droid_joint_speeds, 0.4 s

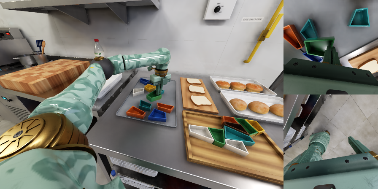R joints 170 72 -129 128 -104 125 -172, 348 -329 1088, 0 0 -100, -1 -100 0, 110. L joints 112 55 -96 78 133 -114 -43, 567 395 969, 0 0 -100, 97 -23 0, 3. Torso joints 249. Base. Head 50 34. Camera 161 68 1302, 53 64 -56, 77 -64 0

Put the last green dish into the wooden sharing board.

[0.00, 0.00, 0.00, 0.00, 0.00, 0.00, 0.00, 0.00, 0.27, -0.42, -0.37, 0.44, 0.08, 0.38, 2.22, 1.00, 0.000, 0.000, 0.000, 0.000, 0.00, 0.00]
